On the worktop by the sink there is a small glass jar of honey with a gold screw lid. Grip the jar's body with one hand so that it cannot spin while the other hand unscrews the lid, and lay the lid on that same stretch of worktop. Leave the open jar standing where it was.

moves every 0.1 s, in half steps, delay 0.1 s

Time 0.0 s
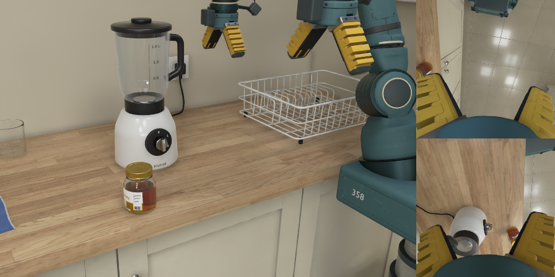C522 R513554523500600500552500415087e595489532 L547537416500600500552500415087e631490407

hold
R500500493500504500500 L495506504503498500500
R498500484500510500500 L487514509507494500500
R496502471500518500500 L474528516514488499500
R492504459500526500500 L465538523520482500500
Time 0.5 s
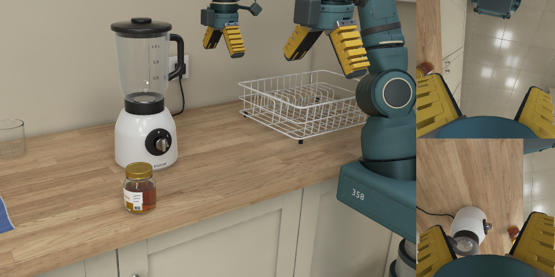C522 R512554520500600500546500411087e594489532 L545540418500600505556504417087e629491407

R489504447500534500500 L458548528524476502500
R485504442500538500500 L455550530527474503500
R480506441500540500500 L453554531530474503500
R475508444500540500500 L452552529531474502500
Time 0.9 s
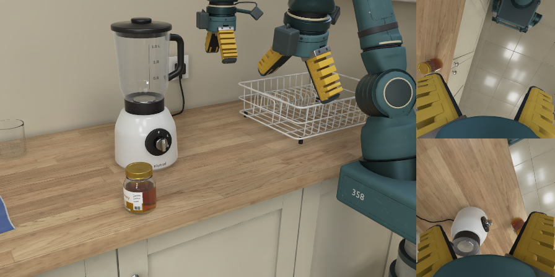C522 R510555508500600500521500402087e589489531 L536551424496597523569519430087e621494405

R472510444500540500500 L453552531531474502500
R470512445500540500500 L455550530531474502500
R466512446500540500500 L457550529530474503500
R464512447498540501500 L457548526530472503500
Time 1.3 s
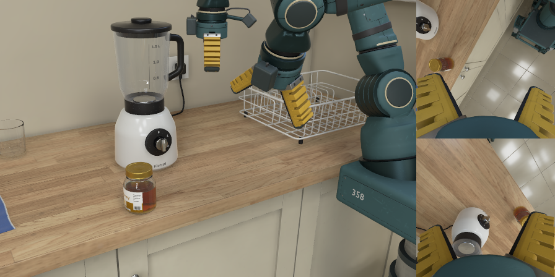C522 R503557497500600501493501400087e580491527 L526561430489590542580533450087e614499403

R464514450498540501500 L458548528530472503500
R463514452500540500500 L460546526531474502500
R459516453500540500500 L460546526531474502500
R457518454500540500500 L460542524530474503500
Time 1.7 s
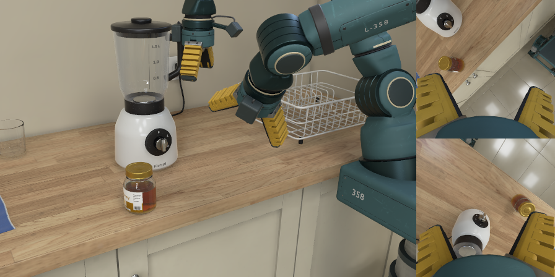C522 R495560486500600500465500406087e570495523 L517571435478579557587543475087e608504400

R458518456500540500500 L463542524530474503500
R458518459500540500500 L465540523530474503500
R456520460500538503500 L465540520528474502500
R456522460500540503500 L467538519530472501500
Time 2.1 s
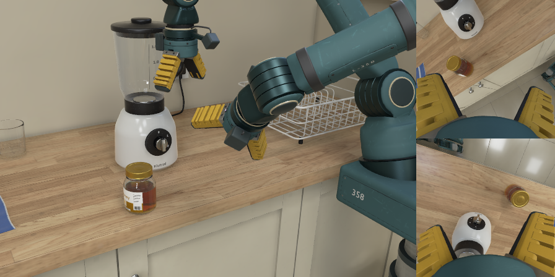C522 R486564477500600500439500421087e560500516 L510580440465565567588547501087e602511394

R458524462500540500500 L468538521531472502500
R456526463500540500500 L470536519530474503500
R453528462500540500500 L470536519530474503500
R455528465500538500500 L468534518530474503500
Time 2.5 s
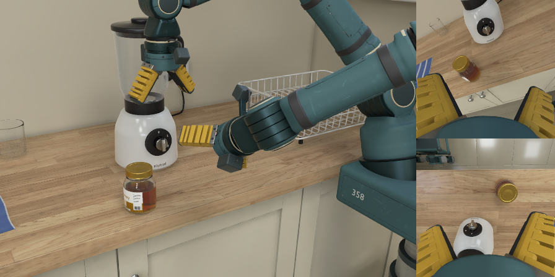C522 R477569469501600500419501441087e551506508 L503587444450550571585545528087e597521386

R458532469498538501500 L471534518530474503500
R459536470500538503500 L472532515530474503500
R465536476501538502500 L476530515528474502500
R474532481500536500500 L479528512527476500500
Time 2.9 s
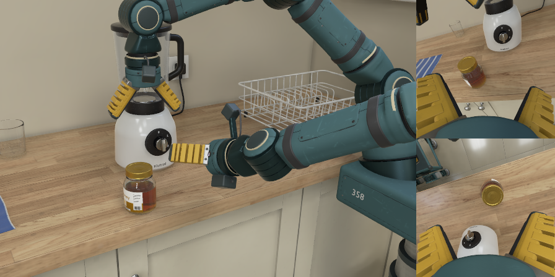C522 R469576463500600500406500466087e543513500 L497594448436534569577538552087e593543372

R483528487500534500475 L481524511526478501500
R491524494500534500500e493512490 L480522510527478503500e503702466
R495518496500536500500e495506496 L477522509528476505500e504698492
R498510501500538500500e499502498 L477520509528474505500e508682521
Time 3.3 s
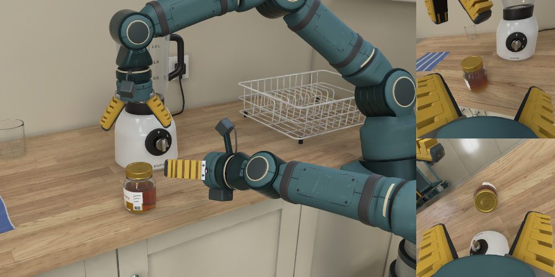C522 R466582461501600500400501491065e541517497 L493599450425521563566527570087e593582365

R500504503500540500500 L478522511530472503500
R500500500501548502500 L480524510531472502500
R499500498501554502500 L481524508531474502500e515636568
R502500499498550501500 L484520509526476501500e512596561
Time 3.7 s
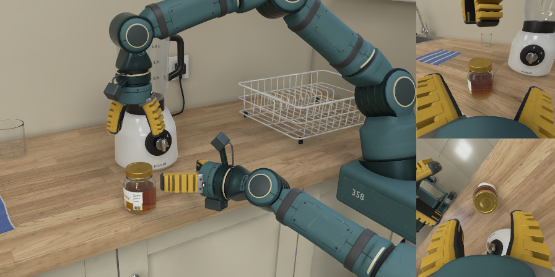C522 R466582461500600500403500525063e541516496 L488604451414508550551511585087e596615375

R501500502498544501500 L489516508521480502500e506566550
R501498502500536500500 L492514506516484501500e503538532
R499498498502524499500 L495508504511490502500e501514514
R499500498500512500500 Le499502506
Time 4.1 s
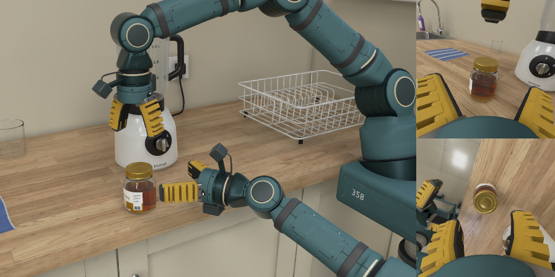C522 R466582461500600500413500549063e542516495 L486606452409501541541501591087e597624382

L500502503503498500500
hold
hold
R500508500500502500500 L489504505e489486498
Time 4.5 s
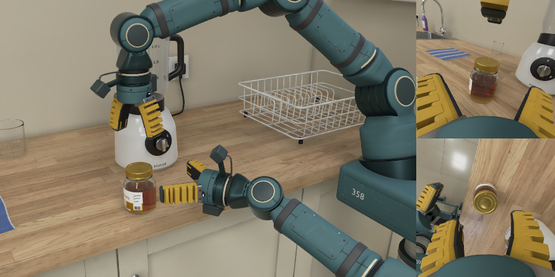C522 R466582461500600500414500550063e542515495 L486607453408501540540500592087e597624383

R501516502500504500500 L477510512e478478504
R500528503500506500500 L461518521e469474515
R498536501500508500500 L452522522e465474527
R500544500500508500500 L446522524499502498500e461472535
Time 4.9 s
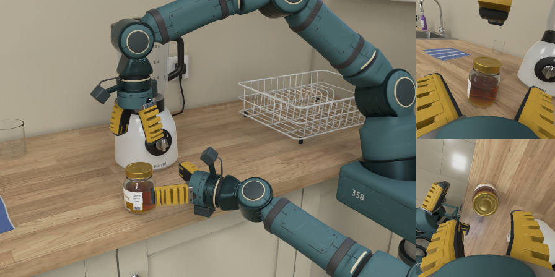C522 R466587462500600500416500554063e541517494 L479610456408501540540500592087e591619386

R500546500500510500500 L446520524e461472538
R500542500499510498500 L450516523e464474538
R500536500500508500500 L458512520e470478537
R500524500500504500500 L471506514e480486527
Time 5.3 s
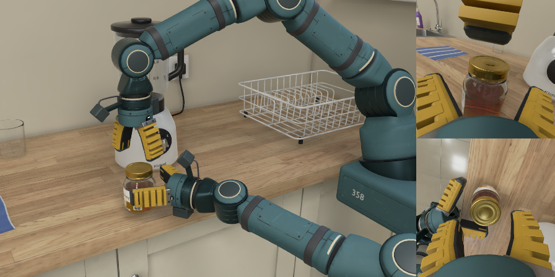C522 R466596462500600500420500559063e539519494 L469614461409502541541500591087e584614394

R502518499500502500500 L480502510
R500508500500502500500
L496500501
hold
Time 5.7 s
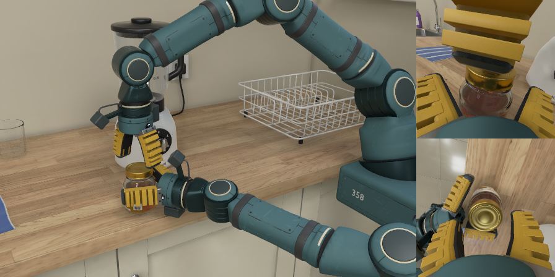C522 R466598462500600500420500561063e539520493 L466614462409501541541500591087e582613396

R500500500 L500500500500500500460
L500500500500500500460
L500500500500500500460
hold
L500500500500500500460
L500500500500500500464
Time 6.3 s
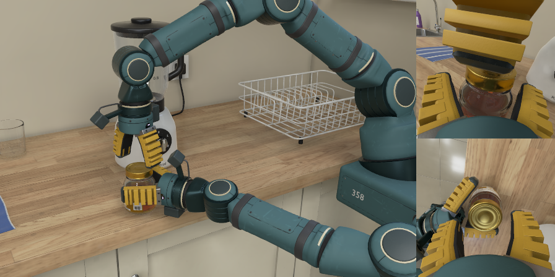C522 R466598462500600500420500561063e539520493 L466614462409501541541500591064e582613397

hold
hold
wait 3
R500508500
R502518499
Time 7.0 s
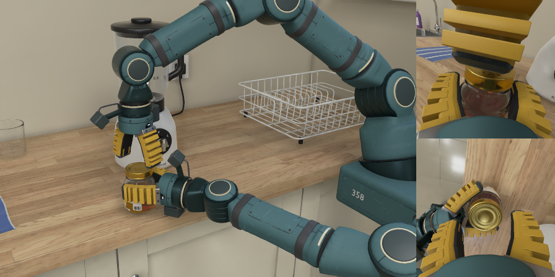C522 R466598462500600500420500561063e539520493 L466614462409501541541500591064e582613397

R502526499
R500526500
R498522501
R500516500
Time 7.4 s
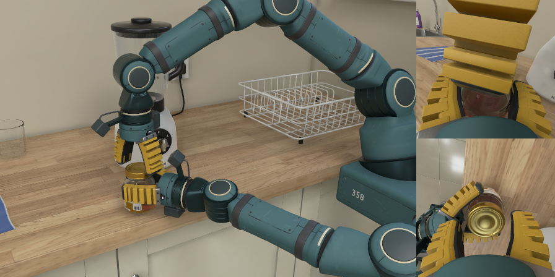C522 R466603462500600500420500561063e538522493 L466614462409501541541500591064e582613397

hold
R500502500
R500500500502500499467
hold
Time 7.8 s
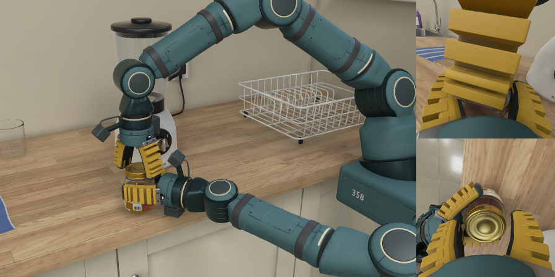C522 R466605462500600500420500561063e537522492 L466614462409501541541500591064e582613397

hold
hold
hold
hold
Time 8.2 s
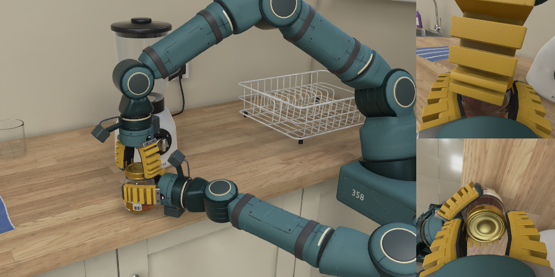C522 R466604462501600500420500561053e537522492 L466614462409501541541500591064e582613397

hold
R500504500498494501500
R500508500498488501500
R498508501500476500500
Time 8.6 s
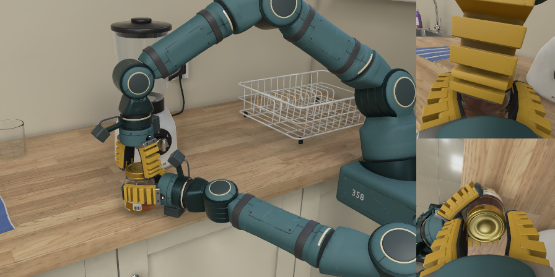C522 R466604461500600500419500559053e537522492 L466614462408501540540500592064e582614397

R500508503500462500500
R498508501500444500500
R500506500500426500500
R500506500500406500500
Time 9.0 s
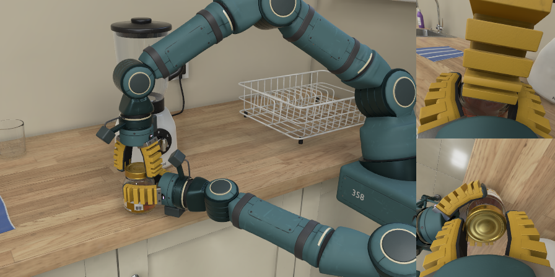C522 R466605462500600500406500534053e537523494 L466614462408501539539500592063e582614397

R500506500500392500500e490508527
R500506500500388500500
R500506500500386500500
R500506500500388500500
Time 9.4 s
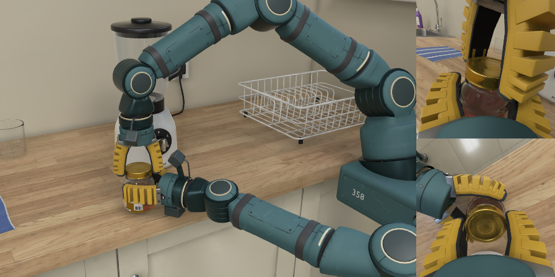C522 R466604462500600500408500462053e535524499 L466614462409501540540500592063e582613397

R500506500500388500500
R500504500500386500500
R500504500500386500500e490514524
R500504500500390500500
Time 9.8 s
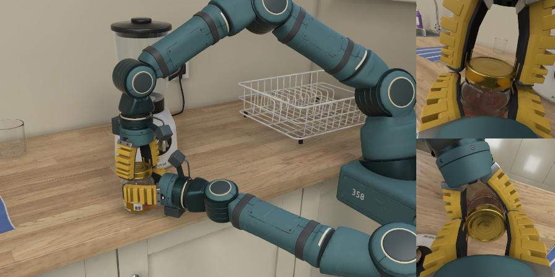C522 R466604462500600500463500407053e534526504 L466614462409501540540500591064e582613397

R500502500500388500500
R500502500500386500500
R500502500500388500500
R502500499500390500500
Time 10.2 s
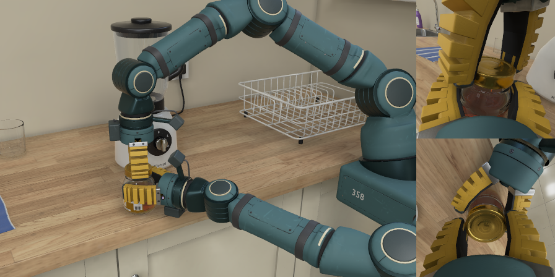C522 R466604462500600500540500408053e532528507 L466614462409501540540500591064e582613397

R502500499500390500500e491518521
R502500499500388500500
R502500499500390500500
R500500497500390500500
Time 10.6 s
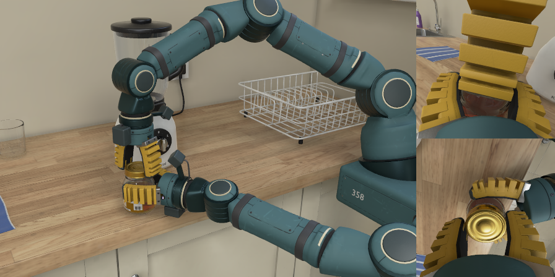C522 R466604462500600500593500464053e531531511 L466614462409501540540500591063e582613396

R500500497500390500500
R502500499499388498500
R502500499499388498500
R502500499500390500500e492520516
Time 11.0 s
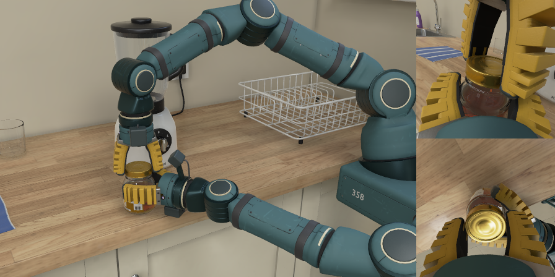C522 R466604462500600500595500531053e530533513 L466614462409501540540500591063e582613396

R502500499500392500500
R502500499500400500500
R502498499500414500500
R502496499500432500500
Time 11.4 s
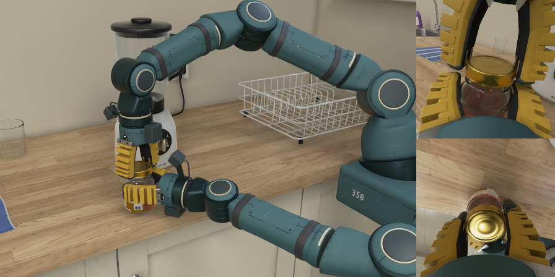C522 R466604462500600500541500591053e529537516 L466614462409502541541500591064e582613396

R500492500500452500500
R500494500500476500500
hold
hold
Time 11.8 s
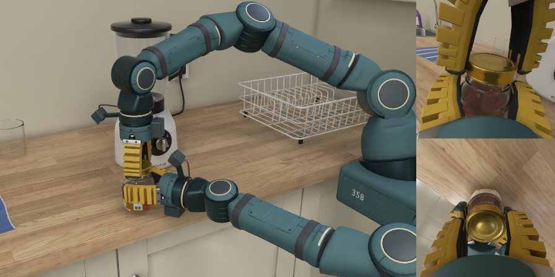C522 R466603462500600500512500599053e528538517 L466614462409502541541500591064e582613396

R499488498
R500476500 L500500500500500500521
R502470499
R503472500
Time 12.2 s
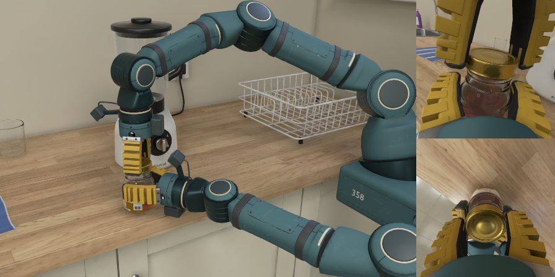C522 R466599462500600500513500599053e529536517 L466614462409501541541500591064e582613396

R504474502
R509474506 L502500499
R523472515e513480525 L517500493
R539476524e522470538 L536498484e518494457
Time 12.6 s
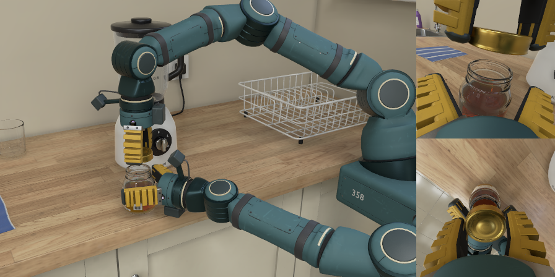C522 R468594462500600500513500599053e531532519 L466614462409501541541500591087e582614395

R560492536 L559494472e527482429
R573514544 L576490465
R574540545499502498500 L590488457
R565562539 L601484455
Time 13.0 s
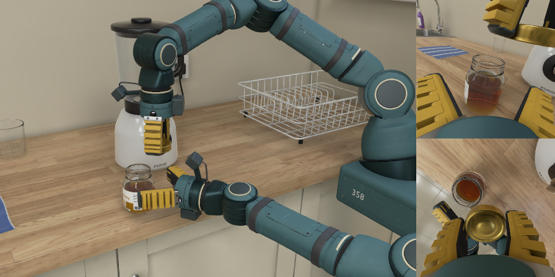C522 R480594470499600500513500599053e539524530 L479612456408501540540500592087e590612380

R551582530 L605478451
R534588520 L601476455
R521586512 L591478459
R509576506 L575480468
